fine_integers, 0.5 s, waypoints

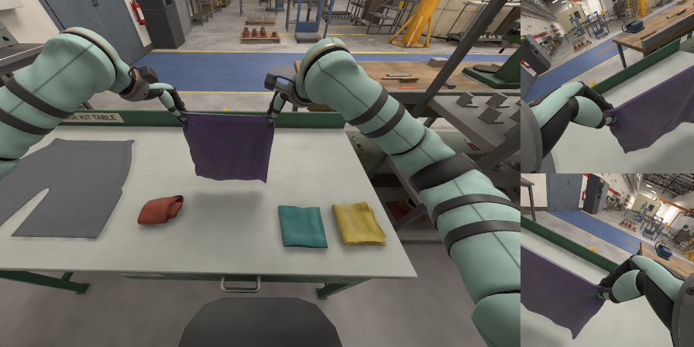R 559 -25 501, 9 42 -90, 100 -4 8, 0, tips 10 31 105, 18 38 104, 4 41 106. L 558 203 500, 0 -37 -93, -100 0 0, 0, tips 12 -34 104, 18 -42 105, 3 -41 105. Base. Head 0 42. Camera 141 1 752, 65 0 -76, 0 -100 0
55887,-2532,50056,-20369,-19934,-5317,0,1034,3144,10496,1816,3763,10396,357,4148,10571,55813,20326,50048,20126,-20148,3916,0,1247,-3425,10446,1826,-4178,10542,304,-4074,10492,0,0,0,12,7313

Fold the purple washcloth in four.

56275,-2995,50019,-20365,-19934,-5317,0,1884,7199,7980,1328,1392,8808,445,2636,9641,56309,19905,50081,20115,-20150,3917,0,1907,-7210,8026,1434,-1550,9014,420,-2806,9745,-305,305,0,-16,7314
